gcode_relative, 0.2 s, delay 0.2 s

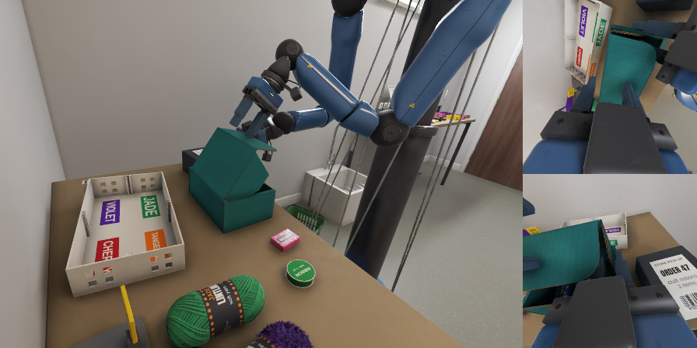R 531 -88 134, 94 18 -29, 18 -98 -1, 22. L 506 -10 218, 56 11 -82, -80 -16 -57, 50. Camera 743 599 386, -41 -82 -41, -91 40 10

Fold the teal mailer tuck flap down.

T1 G91 G1 X-11.9 Y-13.0 Z4.0 A0.4 B1.8 C1.3 S0.0
T2 G91 G1 X-0.4 Y0.0 Z3.2
